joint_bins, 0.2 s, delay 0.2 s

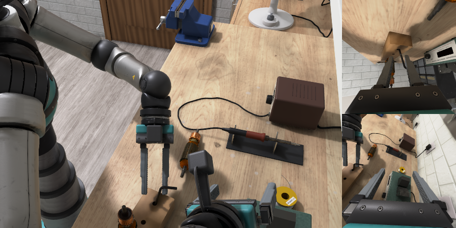R joints -34 60 72 97 112 -90 106, 304 -459 1112, 66 49 -57, 73 -58 36, 80. L joints 51 -6 -74 91 -103 62 146, 216 -297 953, -34 -71 -62, 90 -43 0, 32. Torso joints 268. Camera 80 -678 1560, 30 66 -69, 91 -43 -1

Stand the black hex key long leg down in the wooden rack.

128 128 128 128 128 128 128 255 132 135 133 137 132 133 130 179 128
